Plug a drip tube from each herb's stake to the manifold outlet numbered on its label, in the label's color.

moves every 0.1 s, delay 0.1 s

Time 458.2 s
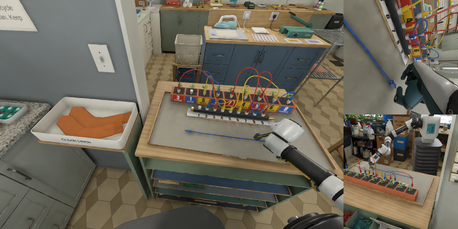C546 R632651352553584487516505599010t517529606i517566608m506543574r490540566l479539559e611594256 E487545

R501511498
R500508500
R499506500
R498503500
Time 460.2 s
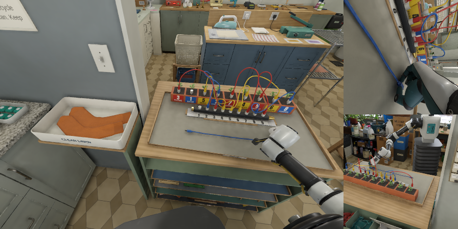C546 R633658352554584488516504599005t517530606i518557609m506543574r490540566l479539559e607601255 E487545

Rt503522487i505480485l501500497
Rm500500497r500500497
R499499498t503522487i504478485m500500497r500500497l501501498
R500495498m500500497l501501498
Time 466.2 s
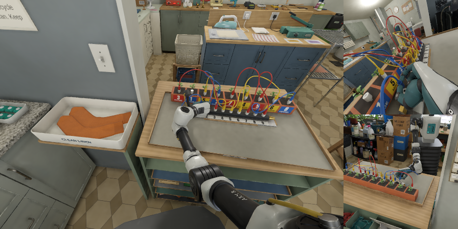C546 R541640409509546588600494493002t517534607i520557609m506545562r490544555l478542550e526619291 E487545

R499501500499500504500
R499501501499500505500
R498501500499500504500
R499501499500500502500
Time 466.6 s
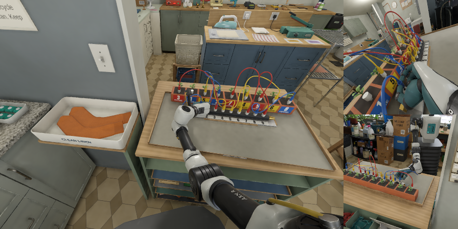C546 R541641410506548588600500493002t517534607i520557609m506545562r490544555l478542550e526619292 E487545

R499501499
R500502499
R500502499t502509495m500500501r500500501l501500501
R500502499
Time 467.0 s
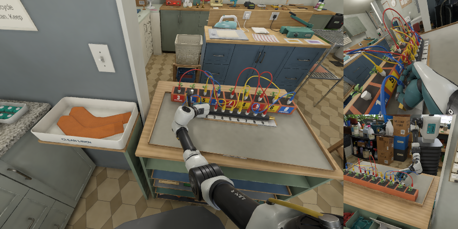C546 R541643410506548588600501493002t517534607i520557609m506545562r490544555l478542550e526619292 E487545

R500503499
R500503499t502512493i502486491
Rt502514492i502484490
Rt502516490i503482488
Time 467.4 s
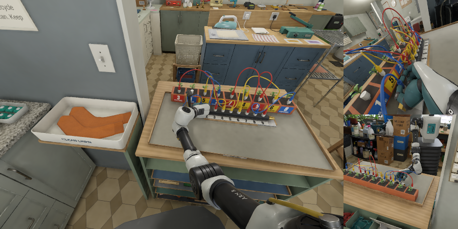C546 R541643410506548588600501493003t518533607i518557609m506545563r490543556l478542551e526619292 E487545

Rt502519488i504481486
Rt502521486i505479484
Ri505478484
hold
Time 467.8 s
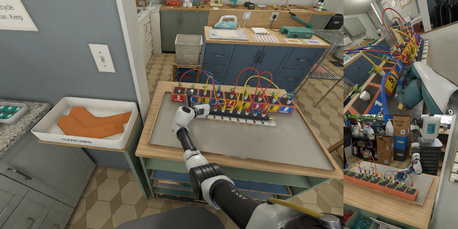C546 R541643410506548588600501493003t519533607i519557609m506545563r490543556l478542551e526619292 E487545

R499502499i505479484
hold
hold
hold
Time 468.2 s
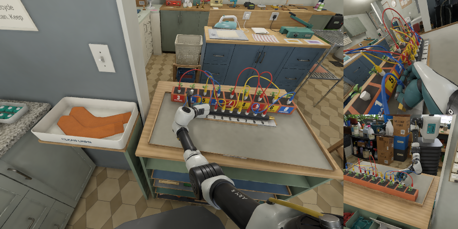C546 R541643410506548588600500493002t519533607i518557609m506545563r490543556l478542551e526619293 E487545

hold
hold
hold
hold
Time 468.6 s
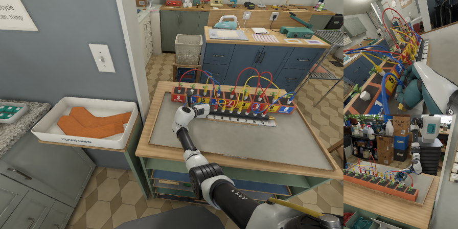C546 R541643410506548588600500493002t519533607i518557609m506545563r490543556l478542551e526619293 E487545

R499504499
R499507499
R498508499
R498510499499500501500
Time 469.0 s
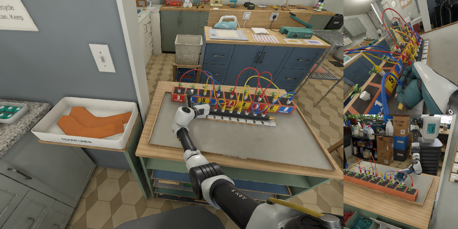C546 R541644410506547588600500493002t518533607i518557609m506545563r490543556l478542551e526619293 E487545

hold
hold
R499504499t501517490i504483489
R499501499t500506497i501494497
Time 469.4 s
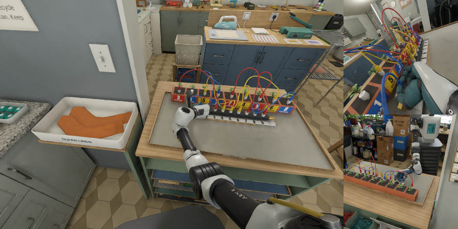C546 R541644410506547588600500492002t519533607i518557609m506545563r490543556l478542551e526619293 E487545

R498499499t500499500i500501500
R498498499t500496500i500503500
R499495499t500495500i499505500
R500491499
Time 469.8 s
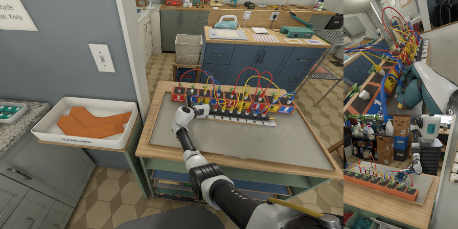C546 R541644410506548587600501493005t518532607i518558609m506545563r490543556l478542551e526619292 E487545

R500489500t500499500
R500490500t500501500i500502500
Rt500502500i500502500m500499505r500500503l500500502
Ri500501499m500498507r500498506l501498505
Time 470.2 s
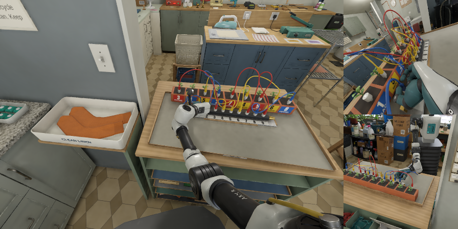C546 R541641410506548587600501493010t518529607i518562609m506545563r490543556l478542551e526619292 E487545

Rt499502499m500498508r500499504l500499503
Rm500500506r500498505l501498505
Rt499505500i500495500m500501505r500498505l500499505
Rt500505500i501495500m500501503
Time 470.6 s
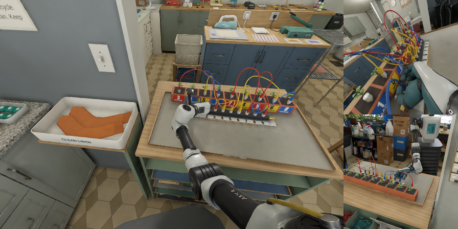C546 R541641410506548587600501493007t518531606i518563608m506543571r490542562l478540555e526619292 E487545

Ri501495500
Ri501495500
Ri500495500
Rt499502500i500495500
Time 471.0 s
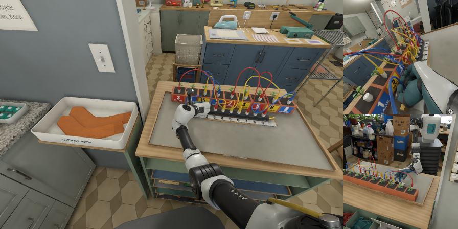C546 R541640410506548587600501493000t518535607i519557608m506544574r490540566l478539560e526619292 E487545

Rt500501498i501497498
Rt501508495i502491494m500500497r500501498l501500498
Rt501514492i503487491r500500497
Rt500509496i501491495m500500497r500500497l501500497
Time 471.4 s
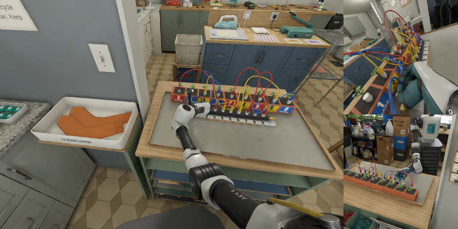C546 R541641410506548587600501493000t518536606i519553607m506544573r490541565l479539559e526619292 E487545

Rt500506497i501494497m500500497r500500497
R500502498m500500497r500500497l501500498
R500506498m500500497r500500497l501500498
R500510499t500507497i501493497m500500497r500500497l500500498
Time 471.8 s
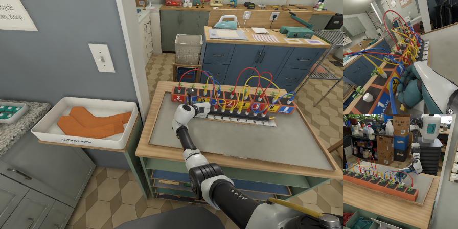C546 R541641410506548588600501493000t518536605i519553607m507544569r490540561l479539556e526619292 E487545

R500514499t500509496i502492496m500500497l500500498
R500517498t500511495i502490495m500500497r500501497l500500498
R500519498t499512495i501489494m500500497l500501498
R500518498t499513494i500488493l500501498
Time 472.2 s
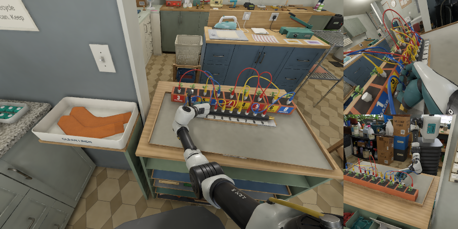C546 R542642411506547588600501493000t521536605i522553607m507544566r490540559l479540554e527619294 E487545

R500515497t500514493i502487492m500501498r500501499
R499511496l500501499
R499507496r500501499
R499504496r499501499l500501499
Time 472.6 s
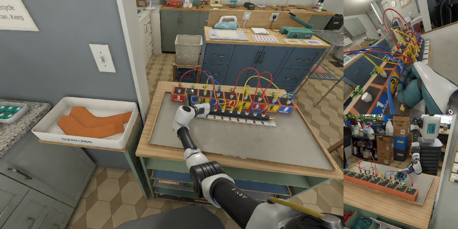C546 R542642411506547588600501493000t519537605i519553606m507545563r490542557l478541552e527618294 E487545

R499501496
R499500496
hold
hold
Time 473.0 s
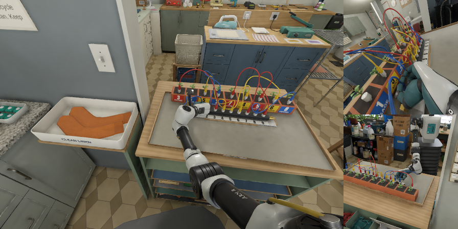C546 R542642410506548587600501493000t519537605i519552607m507545563r490542556l478542551e526618292 E487545

R499499497t500513493i502489493m500500501l500500501
R499498497t499505498i500498497m500500502r500499504
Rt499496501i499509500m500500506r500498508l501498504
R499497496t499492503i498512501m500498509l501498507
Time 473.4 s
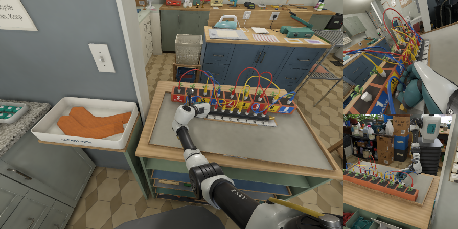C546 R541642410506548587600501493000t518536605i519554607m507545564r490541558l478542552e526619292 E487545

R500496491t499491503i498512501m500499505l501498506
R499495486500499500500t499494500i499506501m500500502r500500502
R497495479499496499500t500498499m500500503r500500502l500500502
R496493475498493498500t500501499i500499500
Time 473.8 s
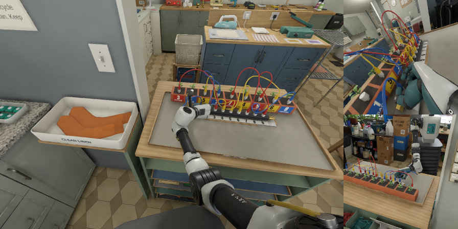C546 R541641406505549587600501494012t518528607i517566608m507544571r490540564l479539558e526621289 E487545

R497492475496486497500
R497492477494478496500
R496493479492475495500
R495493482492475494500
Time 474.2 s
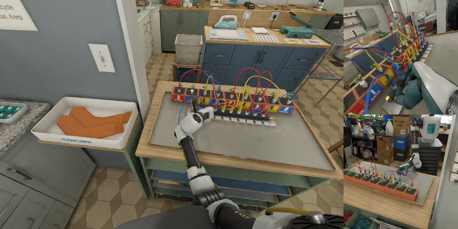C546 R539639396486555582598497519011t518529607i517565608m507543574r490540566l478539559e529629275 E487545

R494494484493474494500
R493495485492474494500
R492496486492475494500
R490496486492475495500
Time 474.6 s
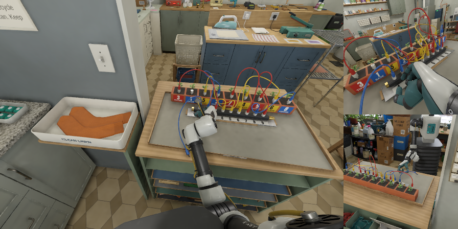C546 R536638389465565567586494551010t518529607i517565608m507543574r490540566l478539559e536632267 E487545

R490497486492474495500
R490497486492474494500
R490497485492474494500
R489497485492474495500
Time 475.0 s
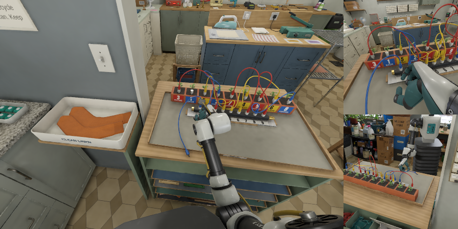C546 R531637382448576539556496583010t518529607i517565608m507543574r490540566l478539559e546633267 E487545

R488498483492474495500
R487498482492475495500
R487498482494482496500
R488498483497490498500
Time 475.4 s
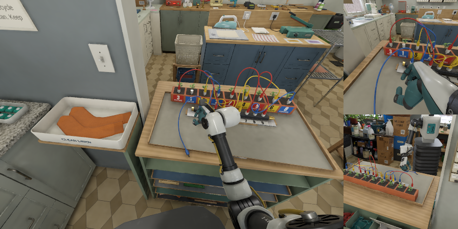C546 R526637373445583510522503598010t518529607i517565608m507543574r490540566l478539559e555630271 E487545

R491499488498496499500
hold
hold
hold
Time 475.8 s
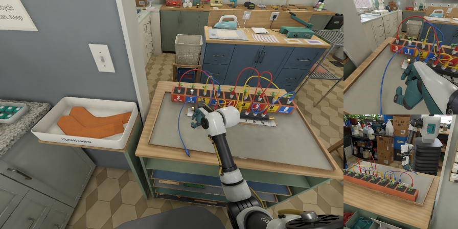C546 R523637369446584504516505599010t518529607i517565608m507543574r490540566l478539559e554631270 E487545

R500499500
hold
hold
R499499499
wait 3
R507497491501491499500
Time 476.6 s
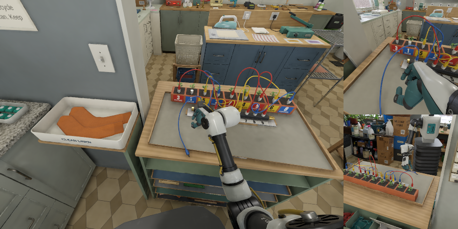C546 R524637369446584504516505599010t518529607i517565608m507543574r490540566l478539559e554631270 E487545

R514494482502483498500
R516493479502478498500
R514493480502476498500
R513493481503476497500
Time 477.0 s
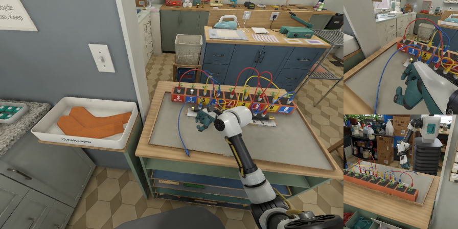C546 R529636362449586493491503600010t518529607i517565608m507543574r490540566l478539559e571626269 E487545

R512494481503476497500
R512494481502476498500
R514494481502476498500
R515493480502478497500
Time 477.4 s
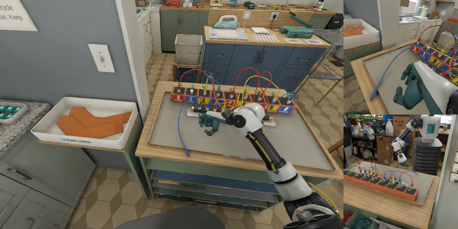C546 R535634353457588479456500590010t518529607i517565608m507543574r490540566l478539559e591615268 E487545

R514493481501481498500
R508495488501488499500
R502498495
hold
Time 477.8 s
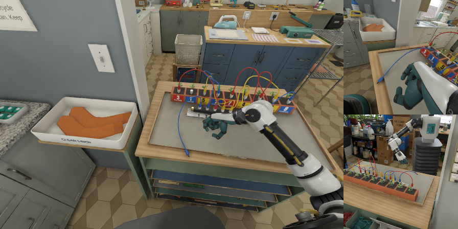C546 R541632347465590473437499577010t518529607i517565608m507543574r490540566l478539559e602603269 E487545

hold
hold
hold
B500500504
B500500515
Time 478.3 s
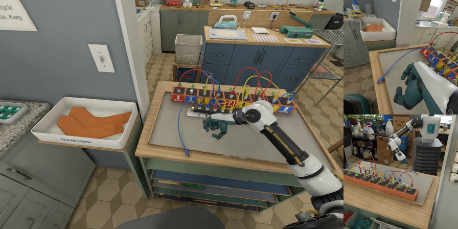C546 R541632347465590472437499577010t518529607i517565608m507543574r490540566l478539559e602603268 E487545

B500500531
B499500546
B499500557
B500500565
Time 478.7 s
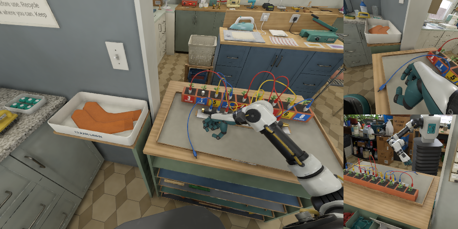C546 R541632347465590472437499577010t518529607i517565608m507543574r490540566l478539559e603603266 E487545

B500499568
B499499566
B499500560
B500500551
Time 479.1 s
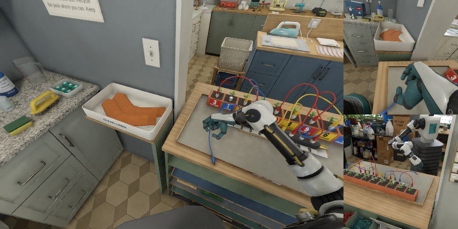C546 R541632347465590472437499577010t518529607i517565608m507543574r490540566l478539559e602603268 E487545

B500500537
B500500522
hold
hold
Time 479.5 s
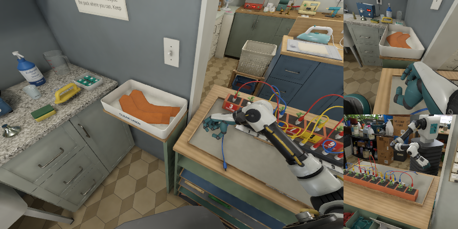C546 R541632347465590472437500577010t518529607i517565608m507543574r490540566l478539559e602603268 E487545

hold
hold
hold
hold
E487500
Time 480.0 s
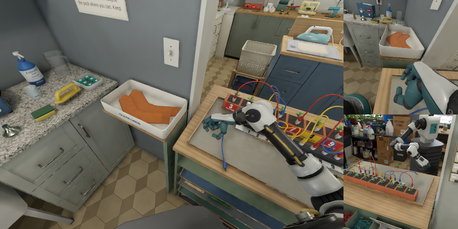C546 R541632347465590472437499577010t518529607i517565608m507543574r490540566l478539559e602603268 E487545

E460500
E426500
E395500
E376500
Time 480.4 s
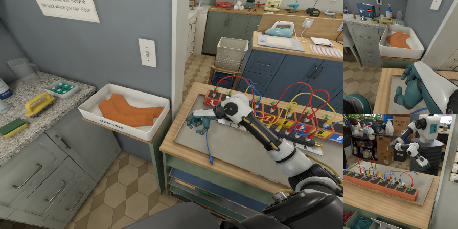C546 R517632353471590466423499564010t518529607i517565608m507543574r490540566l478539559e593603288 E476545

E370500
E381500
E406500
E441500
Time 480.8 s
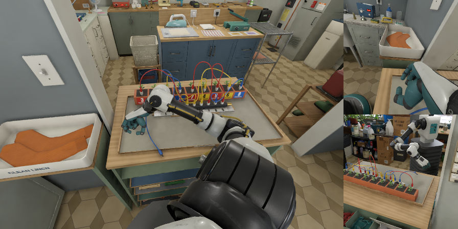C546 R451632345493590456401499515010t518529607i517565608m507543574r490540566l478539559e549603328 E445545

hold
hold
hold
hold
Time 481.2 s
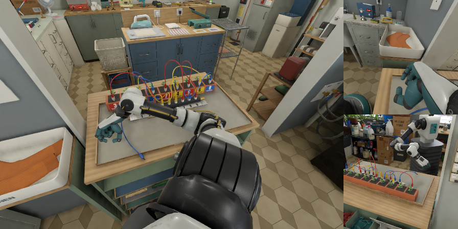C545 R435632336500590456400499500010t518529607i517565608m507543574r490540566l478539559e534603335 E436545

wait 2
R511503498501493500500
R523507498503485500500
R528509499503480500500
R529510498503477500500
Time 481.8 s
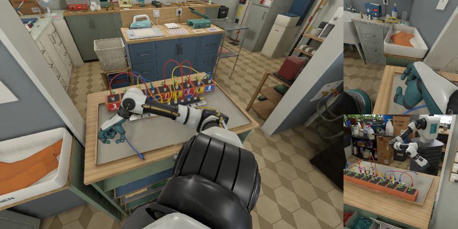C545 R438634336503590457400499492010t518529607i517565608m507543574r490540566l478539559e537599337 E436545

R527511497504476500500
R524511497504476499500
R524512497504476499500
R524514498504476500500
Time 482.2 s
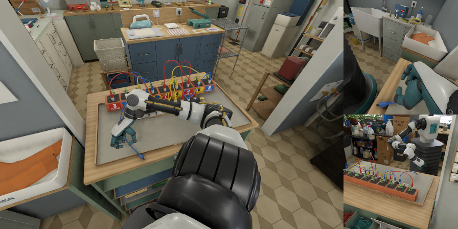C545 R452640336518593467411501455010t518529607i517565608m507543574r490540566l478539559e539596338 E436545

R522518498504478500500
R517521498503481499500
R510520498502488499500
R504517499501494500500
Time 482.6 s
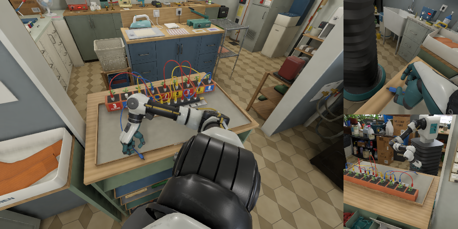C545 R462648336527594479430504429010t518529607i517565608m507543574r490540566l478539559e537602335 E436545

R501510499
hold
hold
hold
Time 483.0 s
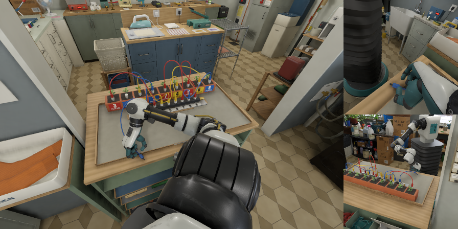C545 R463653336528594481434505425010t518529607i517565608m507543574r490540566l478539559e535606332 E436545

hold
hold
R499498499
hold
R499498499
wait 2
R501502499500507499500
R503506499500514499500
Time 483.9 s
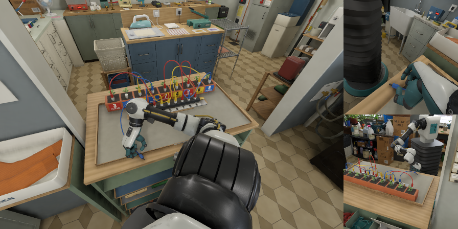C545 R463653336528594481434505425010t518529607i517565608m507543574r490540566l478539559e535607332 E436545

R504507499499516499500
R503505499499516500500
R502505499500516500500
R502506498500516499500
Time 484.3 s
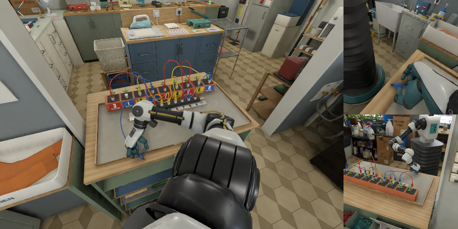C545 R464656336524594474419505442010t518529607i517565608m507543574r490540566l478539559e543600334 E436545

R501507498499512499500
R501508499500508500500
R500507500
R500505499500501500500
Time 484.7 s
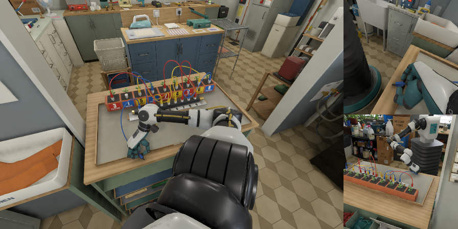C545 R464659335520593470410506458010t518529607i517565608m507543574r490540566l478539559e548596334 E436545

hold
R500501499
Rr500500501
hold
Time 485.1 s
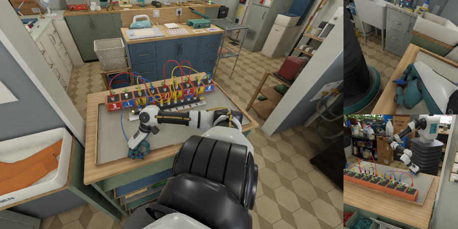C545 R464661336519593470409505459010t518529607i517565608m507543574r490540565l478539559e548596334 E436545

Rr501501502
Rt500505500i501495500
Rr500501501
Ri501495500
